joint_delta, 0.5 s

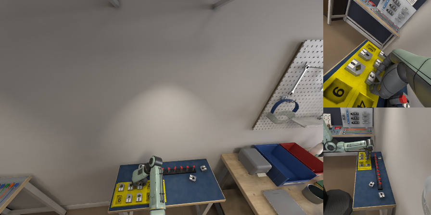R joints 0 10 87 38 -97 -86, 513 122 19, 0 1 -100, -1 100 1, 18, tips 20 31 149, 21 81 150, 8 54 75, -13 52 68. Torso joints 788. Base. Head -5 31. Camera 120 -7 921, 85 -7 -52, -8 -100 0

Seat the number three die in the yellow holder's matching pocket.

R500501512501490508509t500495500i499506500m500500500r500500500 B500500500
